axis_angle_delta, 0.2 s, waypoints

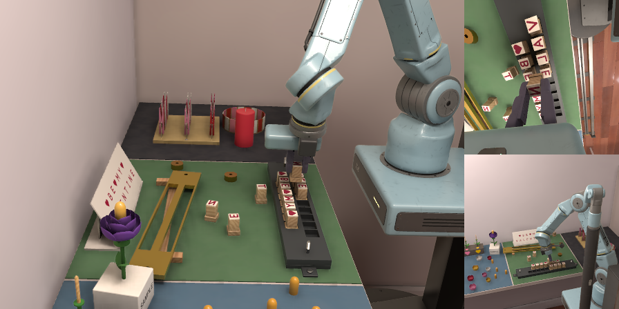R 380 221 91, -1 -25 -97, -100 6 0, 18. Camera 559 1168 540, -4 -91 -41, -100 2 4

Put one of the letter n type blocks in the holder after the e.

position: -1.4 2.2 -1.0; rotation: -0.01 -0.02 1.00 2.7; gripper: 1.1
